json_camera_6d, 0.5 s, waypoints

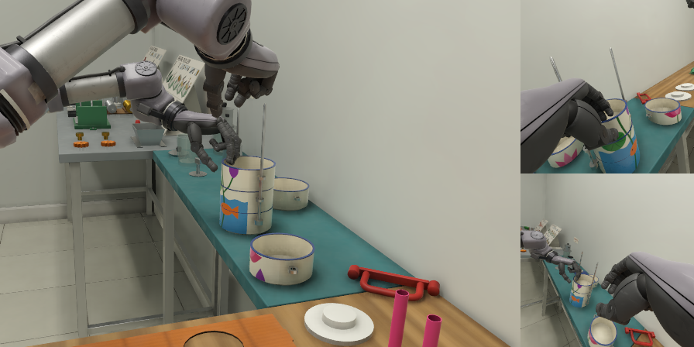R -48 -101 725, -19 66 72, 53 -55 65, 25, tips 15 27 124, 22 67 125, 5 67 125, -11 40 66, -27 37 59. L -80 -24 1058, 37 91 -19, -90 40 15, 22, tips 15 -29 124, 22 -65 125, 5 -65 125, -11 -41 65, -27 -38 59. Base. Camera 414, 5 -96 -28
{"right": {"position": [-0.048, -0.101, 0.725], "rotation": [-0.825, -0.509, 0.245, 0.531, -0.549, 0.646], "gripper": 0.025, "thumb": [0.015, 0.027, 0.124], "index": [0.022, 0.067, 0.125], "middle": [0.005, 0.067, 0.125], "ring": [-0.011, 0.040, 0.066], "little": [-0.027, 0.037, 0.059]}, "left": {"position": [-0.080, -0.024, 1.058], "rotation": [-0.209, -0.120, -0.971, -0.904, 0.401, 0.145], "gripper": 0.022, "thumb": [0.015, -0.029, 0.124], "index": [0.022, -0.065, 0.125], "middle": [0.005, -0.065, 0.125], "ring": [-0.011, -0.041, 0.065], "little": [-0.027, -0.038, 0.059]}, "base": [0.000, 0.000, 0.000]}

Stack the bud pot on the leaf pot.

{"right": {"position": [-0.014, 0.062, 0.821], "rotation": [-0.632, -0.599, 0.492, 0.773, -0.447, 0.450], "gripper": 0.025, "thumb": [0.015, 0.027, 0.124], "index": [0.023, 0.067, 0.125], "middle": [0.005, 0.067, 0.125], "ring": [-0.012, 0.040, 0.066], "little": [-0.028, 0.037, 0.059]}, "left": {"position": [-0.144, -0.167, 1.010], "rotation": [-0.333, -0.135, -0.933, -0.914, 0.291, 0.284], "gripper": 0.024, "thumb": [0.015, -0.028, 0.124], "index": [0.022, -0.066, 0.125], "middle": [0.005, -0.067, 0.125], "ring": [-0.012, -0.041, 0.065], "little": [-0.027, -0.037, 0.060]}, "base": [0.000, 0.000, 0.000]}
